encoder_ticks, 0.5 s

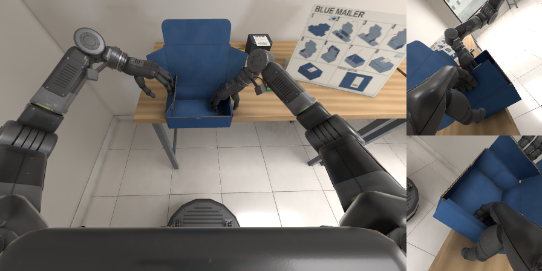R joints 63 26 -52 75 84 -84 -54, 526 -97 880, 2 -7 -100, -4 100 -7, 66, tips 15 7 125, 21 87 125, 4 87 125, -12 87 122, -27 88 109. L joints 64 42 -45 82 110 -80 -56, 506 157 984, 1 -28 -96, -2 96 -28, 51, tips 15 -15 124, 21 -81 125, 4 -81 125, -12 -85 122, -26 -83 111. Torso joints 279. Base. Head 0 55. Camera 87 0 1355, 53 0 -85, 0 -100 0
2766,2339,1461,2906,3000,1091,1434,66,15,7,125,21,87,125,4,87,125,-12,87,122,-27,88,109,2776,2521,1535,2986,3294,1133,1406,51,15,-15,124,21,-81,125,4,-81,125,-12,-85,122,-26,-83,111,279,0,0,2048,2047,2673

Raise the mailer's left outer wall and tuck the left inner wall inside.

2763,2335,1447,2900,2983,1090,1435,68,15,7,125,22,88,126,3,89,126,-12,87,122,-27,89,110,2735,2486,1524,2987,3270,1187,1394,54,15,-13,124,21,-82,125,3,-81,125,-12,-82,122,-27,-86,110,278,0,0,2048,2046,2673
